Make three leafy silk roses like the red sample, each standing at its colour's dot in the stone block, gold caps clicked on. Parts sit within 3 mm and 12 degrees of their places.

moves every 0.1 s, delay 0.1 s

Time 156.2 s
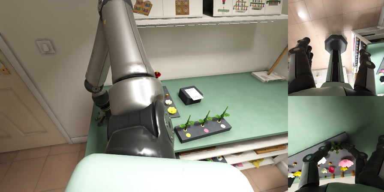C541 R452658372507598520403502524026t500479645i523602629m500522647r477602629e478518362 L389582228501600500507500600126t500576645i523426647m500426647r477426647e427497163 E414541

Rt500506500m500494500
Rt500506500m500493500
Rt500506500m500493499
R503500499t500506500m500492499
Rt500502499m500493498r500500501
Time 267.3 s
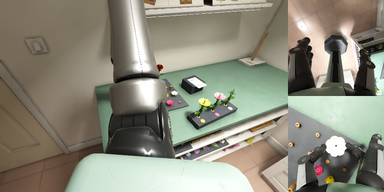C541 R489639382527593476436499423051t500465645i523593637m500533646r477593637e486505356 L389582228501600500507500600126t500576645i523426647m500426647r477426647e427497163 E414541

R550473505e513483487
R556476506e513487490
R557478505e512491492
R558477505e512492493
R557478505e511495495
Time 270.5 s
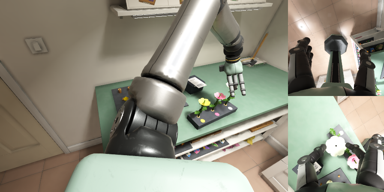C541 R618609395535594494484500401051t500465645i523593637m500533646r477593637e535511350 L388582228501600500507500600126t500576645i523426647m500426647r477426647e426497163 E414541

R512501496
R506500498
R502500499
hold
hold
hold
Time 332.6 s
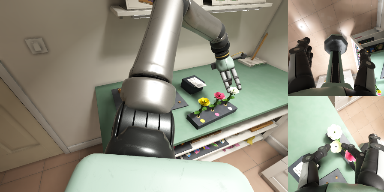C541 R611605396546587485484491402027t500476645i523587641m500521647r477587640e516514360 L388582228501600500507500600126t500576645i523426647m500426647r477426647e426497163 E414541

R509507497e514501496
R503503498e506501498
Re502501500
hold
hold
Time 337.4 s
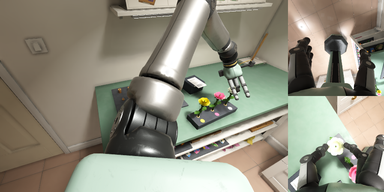C541 R622612394550586489484497401040t500470645i523601631m500528647r477598633e532515354 L388582228501600500507500600126t500576645i523426647m500426647r477426647e426497163 E414541

hold
hold
hold
R500487499
R496476499500501501500
R478477501501503503500
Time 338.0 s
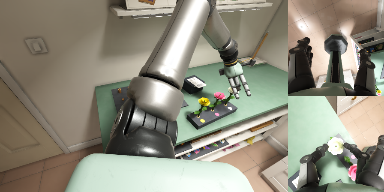C541 R622609394550586489484497401041t500470645i523602629m500528647r477598633e531514354 L388582228501600499507500600126t500576645i523426647m500426647r477426647e426497163 E414541

R458484504502506505500
R445492506502509507500
R440497507502510508500
R439500507503512510500
R438502506504514511500
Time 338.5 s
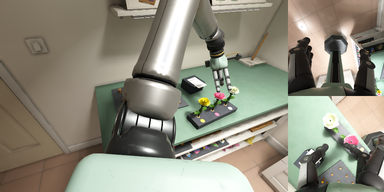C541 R596603397539591486471498404041t500470645i523602629m500528647r477598633e522504351 L388582228501600499507500600126t500576645i523426647m500426647r477426647e426497163 E414541

R439504506505515512500
R440507506505515512500
R440511506506516513500
R442514506507517512500
R442517505508517512500
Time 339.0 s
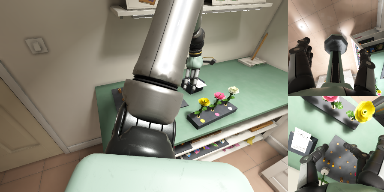C541 R563607401516598488445499416041t500470645i523602629m500528647r477598633e522497344 L388582228501600500507500600126t500576645i523426647m500426647r477426647e426497163 E414541

R442518505509516512500e520499488
R443518505510516511500e504497494
R443518505510516510500e492496499
R442518505510516509500e494498501
R440518505510515508500
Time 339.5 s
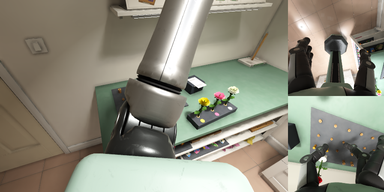C541 R530617405496600504423499437041t500470645i523602629m500528647r477598633e526495339 L388582228501600500507500600126t500576645i523426647m500426647r477426647e426497163 E414541

R443518505510514507500
R443519505510513506500
R441519505509512505500
R443518504508510504500
R448518504506508503500
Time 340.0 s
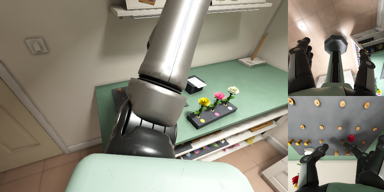C541 R498628408489597523409500457041t500470645i523602629m500528647r477598633e526499344 L388582228501600500507500600126t500576645i523426647m500426647r477426647e426497163 E414541

R457518503505505502500
R474518502503503501500
R488516500
R497509499
R500504499
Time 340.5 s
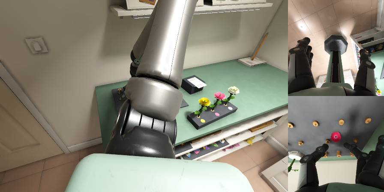C541 R482638409489595529407500464041t500470645i523602629m500528647r477598633e520507353 L388582228501600500507500600126t500576645i523426647m500426647r477426647e427497163 E414541

hold
R501499499
hold
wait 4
R501503500
R501508501501500501500
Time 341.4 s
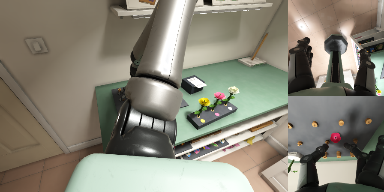C541 R482638410489595529407500464041t500470645i523602629m500528647r477598633e520508354 L388582228501600500507500600126t500576645i523426647m500426647r477426647e426497163 E414541

R501512500
R501514500
R500513500
R500511499
R501506499
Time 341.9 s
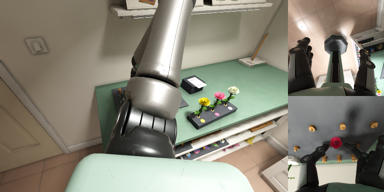C541 R482645410488595530407499464041t500470645i523602629m500528647r477598633e520512358 L388582228501600500507500600126t500576645i523426647m500426647r477426647e426497163 E414541

R501503499t500503500m500497500r500505496
Rt500506500m500494500
hold
Rt500506500m500494500
Rt500506500m500494500
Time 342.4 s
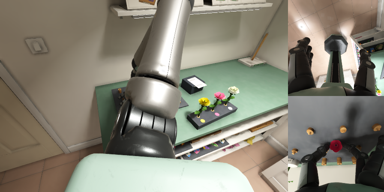C541 R482647410488595530407499464032t500474645i523602629m500524647r477601631e519514359 L388582228501600500507500600126t500576645i523426647m500426647r477426647e426497163 E414541

Rt500502499m500497499
Rt500504498i500497503m500493497r500499501
Ri500496504r500497503
Rt500506499i500494505m500492498r500496504
Rt500506499i500494505r500495504
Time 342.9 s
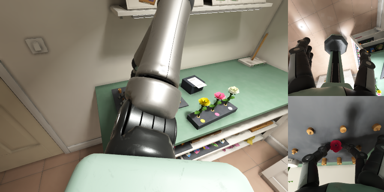C541 R482647410488595530407499464028t500476645i523601631m500522646r477600631e519514359 L388582228501600500507500600126t500576645i523426647m500426647r477426647e426497163 E414541

Ri500495504
Ri500494504m500492498r500498501
Ri500496503
R501498499i500497502m500491498r500501499
R501495498i500497502
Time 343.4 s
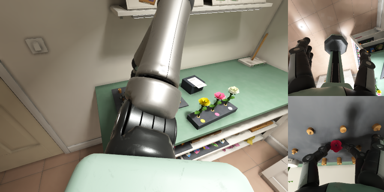C541 R482647410488595530407500464027t500477645i523592638m500522647r477591638e519514359 L388582228501600500507500600126t500576645i523426647m500426647r477426647e426497163 E414541

R502490496
R504483494500499500500
R508477493499498500500
R523472491497495499500i500498501
R538471488495492498500
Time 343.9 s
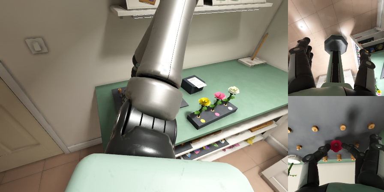C541 R484641408488595530407500463027t500477645i523589639m500522647r477590639e521509355 L388582228501600500507500600126t500576645i523426647m500426647r477426647e427497163 E414541

R548471488493489497500e508475474
R552473488492487496500
R549476489492486495500
R545477491492486495500e495486487
R544478490492485494500e470485495
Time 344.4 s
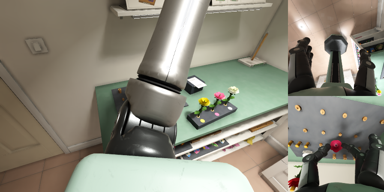C541 R507626402489598515417500444027t500477645i523587640m500522647r477590639e525496342 L388582228501600500507500600126t500576645i523426647m500426647r477426647e426497163 E414541

R548475489491483493500e452486502
R551473488491481491500e459492504
R553473488491480490500e473497504
R556476487491480489500
R557480486492481489500
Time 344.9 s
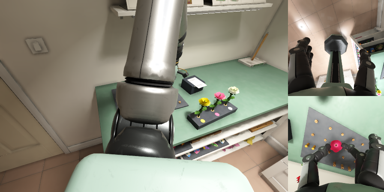C541 R534614396502600497439499421027t500477645i523587640m500522647r477590639e508490340 L388583228501600500507500600126t500576645i523426647m500426647r477426647e427497163 E414541

R556485486494482489500
R556490486495482489500
R558494486496483489500
R558497486496486490500
R557499486497488491500
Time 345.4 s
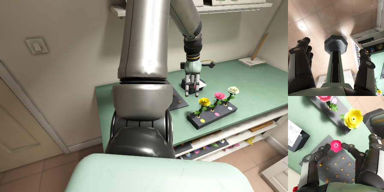C541 R564607389523597490469498405027t500477645i523587640m500522647r477590639e502494346 L388582228501600500507500600126t500576645i523426647m500426647r477426647e426497163 E414541

R551502487499490493500
R541503489500494496500
R529504491500497498500
R518503495
R509502497500500499500
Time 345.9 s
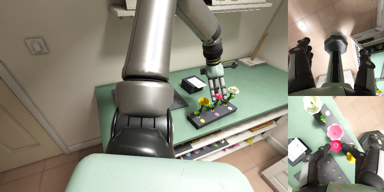C541 R589608384534594492484497401027t500477645i523587640m500522647r477590639e508500351 L388582228501600500507500600126t500576645i523426647m500426647r477426647e426498163 E414541

hold
hold
hold
hold
hold
hold
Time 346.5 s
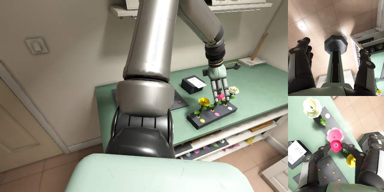C541 R591608383535593492484497401027t500477645i523587640m500522647r477590639e509500351 L388582228501600500507500600126t500576645i523426647m500426647r477426647e426498163 E414541

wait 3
R507501499
R513502498501500500500
R515503497501500499500
R513502497
R508501498
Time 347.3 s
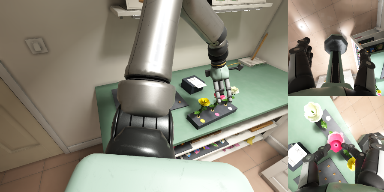C541 R595609383535593492484498401027t500477645i523587640m500522647r477590639e512502352 L388582228501600500507500600126t500576645i523426647m500426647r477426647e426497163 E414541

R504500499
hold
hold
hold
R501500499
R501502499
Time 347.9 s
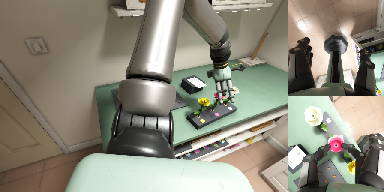C541 R597610383536593493484498401027t500477645i523587640m500522647r477590639e513502352 L388582228501600500507500600126t500576645i523426647m500426647r477426647e426498163 E414541

R501503499
R501504499
R501504499
R501504499
R501503499
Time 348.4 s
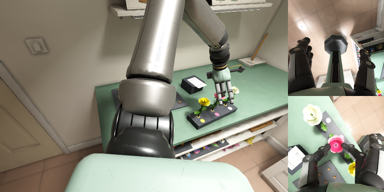C541 R597612383536593493484498401027t500477645i523587640m500522647r477590639e513503353 L388582228501600500507500600126t500576645i523426647m500426647r477426647e426497163 E414541

hold
hold
Rt500504499i500499500m500493498r500503498
Rt500501500i500499500m500498500r500501499
Rt500499500i500501500m500501500r500501500
Ri500501500
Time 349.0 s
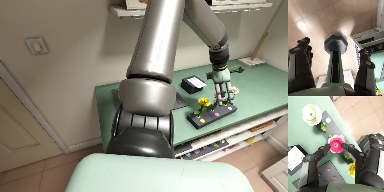C541 R597613383536593493484498401028t500476645i523586641m500522647r477591639e514504353 L388582228501600500507500600126t500576645i523426647m500426647r477426647e426497163 E414541

Rt500499500m500501500r500499501
Rt500499500m500501500r500499501
Rt500497500m500503500
Rt500493499i500505497m500507499r500504497
Rt500495499i500510493m500505499r500506495
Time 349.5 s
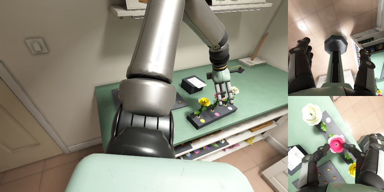C541 R597613383536593492484498401033t500474645i523588640m500525647r477590640e514504353 L388582228501600500507500600126t500576645i523426647m500426647r477426647e426497163 E414541

Ri500511492r500505496
Rt500499500i500509493m500500501r500510492
Ri500506495m500499500r500510492
hold
Ri500502498r500506494
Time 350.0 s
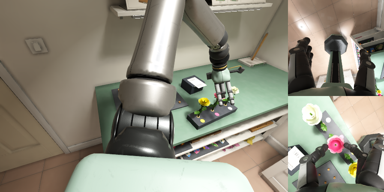C541 R597613383536593492484498401041t500470645i523601631m500528647r477598633e514504353 L388582228501600500507500600126t500576645i523426647m500426647r477426647e426497163 E414541

Rt500501500
hold
Rr500502498
hold
Rr500502498
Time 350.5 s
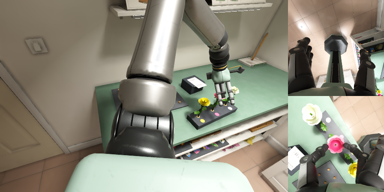C541 R597613383536593492484498401040t500470645i523602629m500528646r477598633e514504353 L388582228501600500507500600126t500576645i523426647m500426647r477426647e426497163 E414541

hold
Rr500505495
R500493499
R500482499
R493477508t500504500m500496500
